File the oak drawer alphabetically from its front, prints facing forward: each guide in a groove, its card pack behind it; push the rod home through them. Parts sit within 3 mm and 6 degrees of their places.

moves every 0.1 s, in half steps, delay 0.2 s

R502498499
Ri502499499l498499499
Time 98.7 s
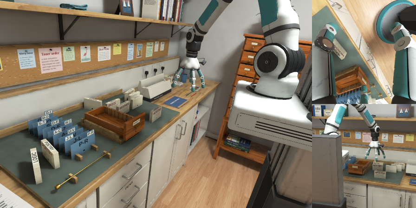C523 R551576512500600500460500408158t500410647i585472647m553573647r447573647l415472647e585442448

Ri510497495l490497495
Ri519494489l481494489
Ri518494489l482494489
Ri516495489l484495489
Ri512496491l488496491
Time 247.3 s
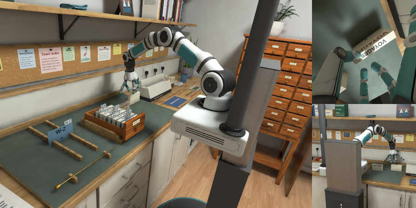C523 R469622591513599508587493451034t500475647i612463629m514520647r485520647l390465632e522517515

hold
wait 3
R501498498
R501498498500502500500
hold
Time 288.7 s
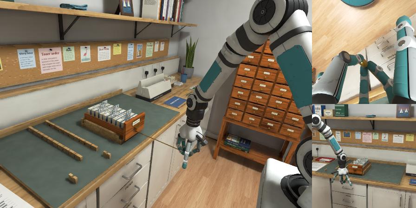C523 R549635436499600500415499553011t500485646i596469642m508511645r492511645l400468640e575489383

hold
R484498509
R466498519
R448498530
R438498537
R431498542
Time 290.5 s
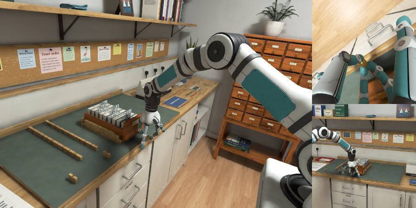C523 R503635464499600500415500553011t500485646i596469642m508511645r492511645l400468640e553515395

hold
hold
R502498499t500520487m492486490r508485489
Rt500507496m497495497r503495497
Rt500499500m501500500r500501500
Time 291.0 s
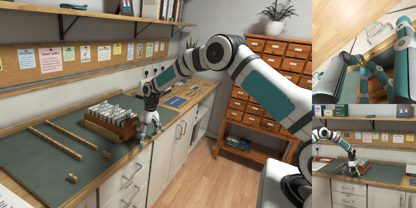C523 R503635464499600500415499553011t500486646i596469642m508511645r492511645l400468640e553516395

hold
Rt500499500m500500499r500500499
Rm500500499r500500499
Rt500498499m501502499r498502499
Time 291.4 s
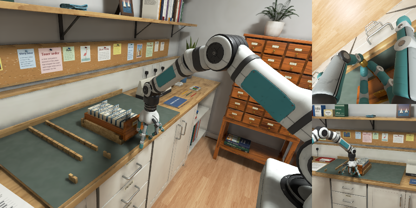C523 R503635464499600500415499553015t500483646i596469642m510512646r491512646l400468640e553516395

Rt500493499i505498496m504506500r495506500l496499497
Rt500488500i509497493m507510501r493510501l494498496
Rt500491501i510497493l490497491
Ri511496491m503506501l491497493
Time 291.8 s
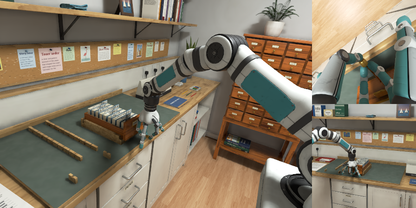C523 R503635464499600500415499553020t500481646i597468642m511514645r489514645l400468640e553516395

Ri508497493l492497493
hold
R502500499i503499498l497499497
hold
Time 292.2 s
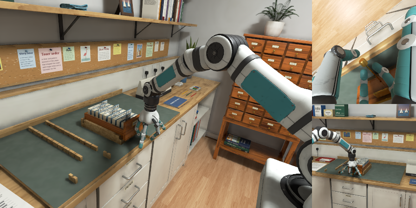C523 R503635464499600500415499553040t500472647i608465633m516522646r484522646l390464632e553516395

Ri504499496
R501494498
R501476498500498500500
R502462493499494498500
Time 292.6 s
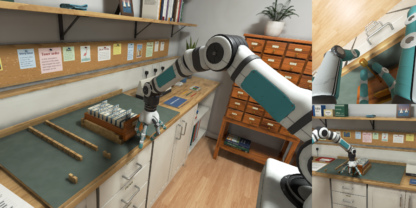C523 R503635464499600500415499553040t500472647i610464631m516523646r484523646l388463629e553516395

R512468476497476497500
R522482454493456496500
R530496439490442495500
R532506432488434495500
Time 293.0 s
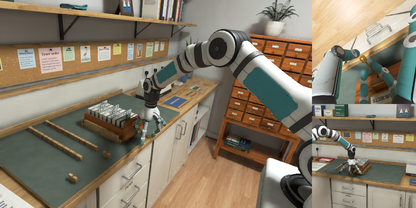C523 R504630462500600499411500545040t500472647i612463629m516523646r484523646l387463629e554512393

R533510428485430498500
R535510427483430499500
R533510430483430499500
R532508434484434501500
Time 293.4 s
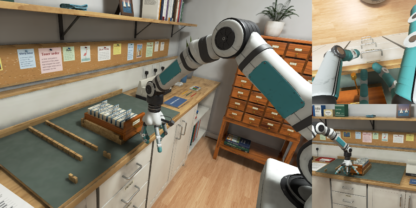C523 R510631448505600492400505498040t500472647i612463629m516523646r484523646l387463629e555505389

R526506446486446502500
R516504464490462501500
R497502489494480500500
R476500511
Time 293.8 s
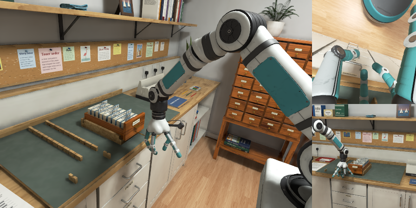C523 R517633434510598484413501452040t500472647i612463629m516523646r484523646l387463629e556501385

R463500524
R456498526
R454498526
R457498525
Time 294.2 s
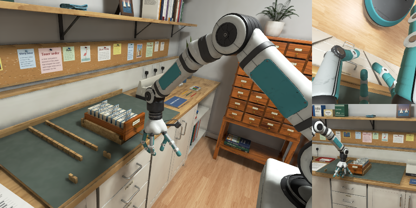C523 R513633434512598482417500444040t500472647i612463629m516523646r484523646l387463629e553504386

R467498522
R474498516
R479498513
R484498509
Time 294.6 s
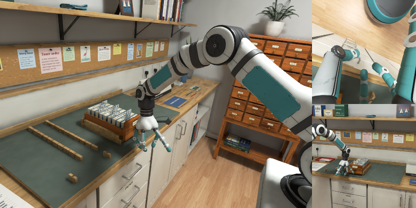C523 R503633440512598482417500444040t500472647i612463629m516523646r484523646l387463629e549511389

R491498505
hold
hold
hold
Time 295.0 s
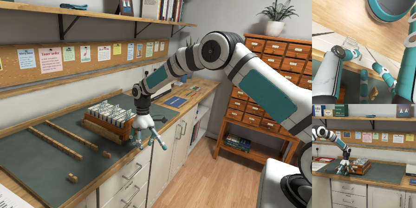C523 R500633442512598482417500444040t500472647i612463629m516523646r484523646l389463630e548514390

R516498491
R533496484502502501500l498501499
R552484491509512503500
R563470502514524506500
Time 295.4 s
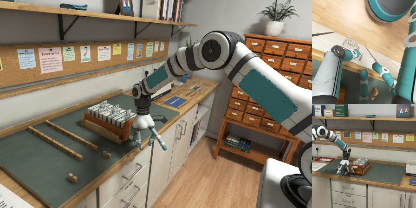C523 R501633442512598482417500444040t500472647i612463629m516523646r484523646l388463630e548513389

R563458516519534507500
R554454528521538508500l501500500
R540460528517532507500
R527472519511522507500
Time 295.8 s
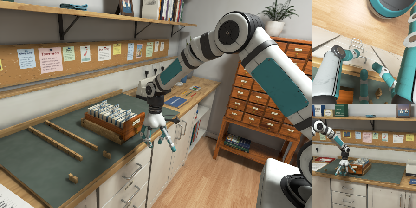C523 R512628442506599491409501459040t500472647i612463629m516523646r484523646l387464629e557500386

R515486508505510503500
R505496503
R502500499500500500500l500500501
hold
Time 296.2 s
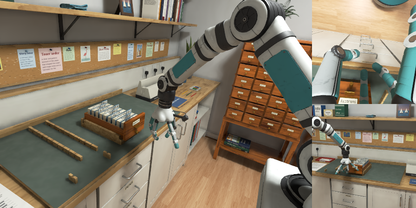C523 R518622447500600500403500476040t500472647i612463629m516523646r484523646l388464629e563494383

Rl500500501
hold
hold
Rl499499499
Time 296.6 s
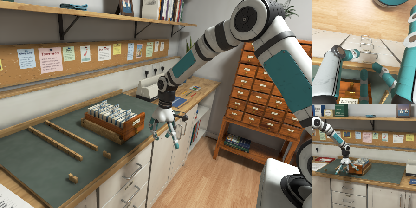C523 R518622447500600500403500476040t500472647i612463629m516523646r484523646l387464629e563494383

hold
hold
hold
hold
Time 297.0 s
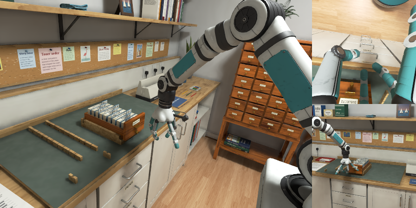C523 R518622447500600500403500476040t500472647i612463629m516523646r484523646l388463630e563494383

hold
hold
hold
hold
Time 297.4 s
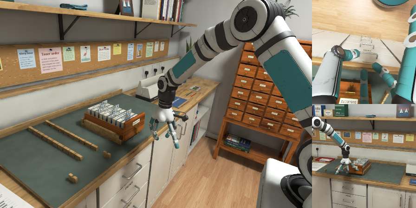C523 R518622447500600500403500476040t500472647i612463629m516523646r484523646l387463629e563494383

done
